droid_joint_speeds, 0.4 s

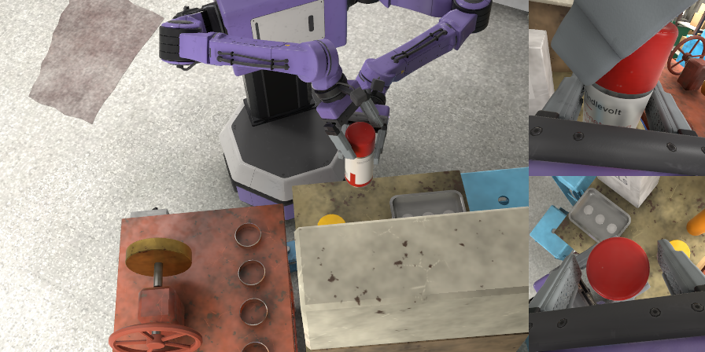R joints 133 14 72 70 98 78 -3, 601 25 289, 46 32 -83, 57 -82 0, 90. L joints 96 46 91 117 5 48 67, 604 18 230, 85 -51 -9, -52 -86 0, 67. Torso joints 488. Camera 1352 -295 1462, -53 7 -85, 28 96 -10

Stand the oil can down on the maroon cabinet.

[0.00, 0.01, 0.00, 0.02, 0.00, -0.01, 0.01, 0.04, 0.00, 0.00, 0.00, 0.00, 0.00, 0.00, 0.00, 0.38, 0.000]
